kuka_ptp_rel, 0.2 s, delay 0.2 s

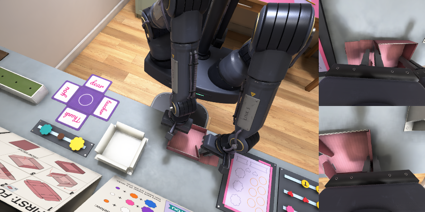R joints -44 59 -16 111 -9 23 42, 360 8 17, 0 0 -100, 1 -100 0, 6. L joints -31 55 -45 117 -117 -35 123, 400 152 26, 1 -27 -96, 1 -96 27, 14. Torso joints 543. Base. Camera 694 9 745, -50 -12 -86, -36 93 9

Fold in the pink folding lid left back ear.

R: PTP_REL {A1 -0.06, A2 0.01, A3 -0.01, A4 0.00, A5 0.01, A6 0.00, A7 0.04}
R: GRIP(0.0)
L: PTP_REL {A1 -1.01, A2 1.43, A3 0.39, A4 -2.62, A5 -0.29, A6 -1.36, A7 2.81}
L: GRIP(14.0)
